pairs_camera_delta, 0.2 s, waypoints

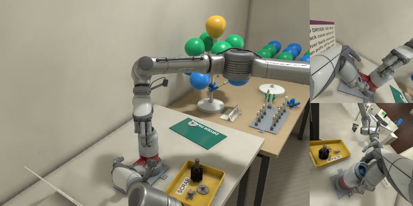R -27 116 1002, 4 88 46, -4 47 -88, 81, tips 11 2 134, 26 100 136, 7 100 136, -11 44 71. L -65 193 896, 28 -12 95, 96 10 -27, 55, tips 11 -2 134, 16 -100 135, 6 -47 80, -11 -44 71. Base. Camera 735, -4 -89 -46

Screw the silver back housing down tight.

R: position x=+0 y=+0 z=+0 rotation rx=+0.0 ry=+0.5 rz=+0.1 grip=-14 thumb thumb_x=+2 thumb_y=+9 thumb_z=+0 index index_x=+0 index_y=-8 index_z=-1 middle middle_x=+0 middle_y=-9 middle_z=+0 ring ring_x=-1 ring_y=+0 ring_z=-1 | L: position x=+0 y=+0 z=+0 grip=+1 thumb thumb_x=+0 thumb_y=+0 thumb_z=+0 index index_x=+0 index_y=+0 index_z=+0 middle middle_x=+0 middle_y=+0 middle_z=-1 ring ring_x=+0 ring_y=+0 ring_z=-1
